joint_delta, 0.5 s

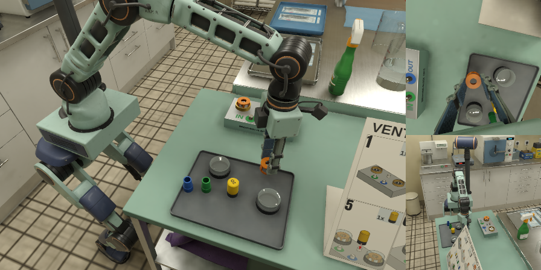R joints -3 39 -1 68 1 73 -31, 628 18 922, 0 0 -100, 54 -84 0, 39. Torso joints 241. Base. Camera 691 -461 1452, -34 64 -69, 90 44 -3

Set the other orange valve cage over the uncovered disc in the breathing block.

R395503512424491573622498 B500500500
